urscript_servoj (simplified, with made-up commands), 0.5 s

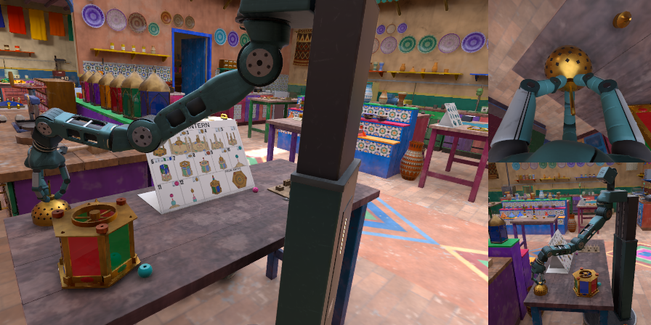R joints -25 50 50 -18 -64 -151, 647 232 83, 0 0 -100, -100 2 0, 16, tips 0 -14 151, 14 8 152, -16 9 152. Torso joints 640. Base. Camera -250 672 466, 45 -85 -29, -87 -48 6
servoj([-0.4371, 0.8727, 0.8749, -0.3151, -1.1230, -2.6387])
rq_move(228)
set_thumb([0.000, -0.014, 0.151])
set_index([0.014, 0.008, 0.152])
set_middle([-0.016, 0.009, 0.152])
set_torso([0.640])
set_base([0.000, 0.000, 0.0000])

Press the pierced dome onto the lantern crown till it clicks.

servoj([-0.4375, 0.9504, 1.0874, -0.2884, -1.3973, -2.7280])
rq_move(254)
set_thumb([0.000, 0.004, 0.141])
set_index([-0.013, -0.007, 0.133])
set_middle([0.010, -0.005, 0.134])
